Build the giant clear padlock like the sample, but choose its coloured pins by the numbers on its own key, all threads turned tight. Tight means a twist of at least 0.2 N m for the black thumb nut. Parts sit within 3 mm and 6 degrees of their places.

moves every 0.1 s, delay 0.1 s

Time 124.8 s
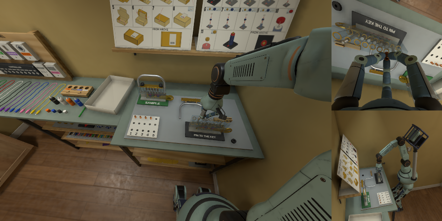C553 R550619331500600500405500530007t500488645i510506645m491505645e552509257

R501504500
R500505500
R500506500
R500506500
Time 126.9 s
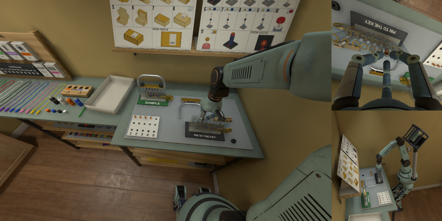C553 R550620331500600500405500530019t500482646i515508646m485509646e552509258

R462491508t500499500
R448494511
R441500514m499500500
R440507516
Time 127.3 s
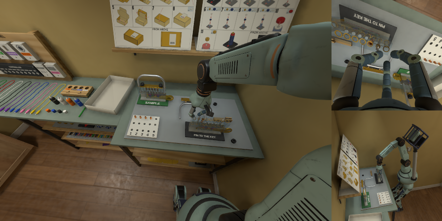C553 R532616335501600500405501530021t500481646i516509646m484509646e547511262

R438513517
R439518517
R443522517
R444526517
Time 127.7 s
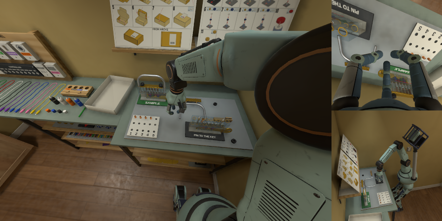C553 R508621341501600500405501530022t500481646i516509647m483509647e539516271

R445531517
R448535517
R455537515
R465537512
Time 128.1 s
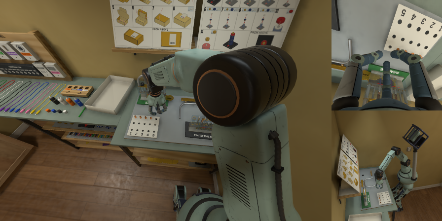C553 R482636349501600500405501530022t500481646i516509647m483509647e521532287

R479533508
R492525504
R499513501
R500504500
